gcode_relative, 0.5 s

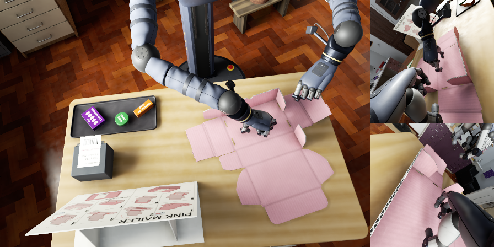R 646 -5 11, 17 -4 -99, 21 98 0, 32, tips 15 16 109, 16 81 110, 6 44 74, -10 40 66, -21 39 59. L 613 165 112, 14 0 -99, -39 92 -6, 29, tips 16 -16 107, 16 -77 108, 6 -43 74, -10 -40 66, -21 -39 59. Camera 1003 -280 943, -45 4 -89, 28 95 -10

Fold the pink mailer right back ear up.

T1 G91 G1 X11.1 Y-42.9 Z63.9 A0.8 B-5.3 C-2.5 S29.7
T1 M100 (thumb) 0.7 0.7 -1.8
T1 M100 (index) 0.0 -4.3 -3.1
T2 G91 G1 X5.1 Y-99.1 Z-39.3 A5.5 B-4.6 C4.4 S29.6
